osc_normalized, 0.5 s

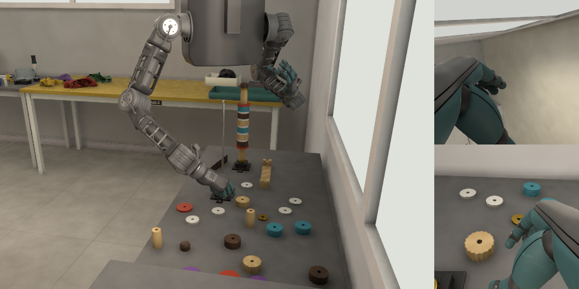R 412 -133 65, -34 36 -87, 72 69 1, 32, tips 15 15 124, 15 79 125, 6 44 74, -10 40 66. L 207 154 492, -18 -76 63, -96 -2 -29, 96, tips 15 12 123, 21 -106 124, 4 -106 125, -13 -107 122. Base. Camera 1545 -537 695, -89 30 -34, 31 95 1

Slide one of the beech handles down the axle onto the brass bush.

[0.594, -0.003, 0.176, 0.021, 0.030, -0.536, 0.57, 0.000, 0.022, -0.003, 0.000, -0.033, -0.003, 0.000, 0.000, 0.000, 0.000, 0.000, 0.000, 0.000, 0.000, 0.000, 0.000, 0.000, 0.000, -1.00, 0.000, 0.000, 0.000, 0.000, 0.000, 0.000, 0.000, 0.000, 0.000, 0.000, 0.000, 0.000, 0.000, 0.000, 0.000]
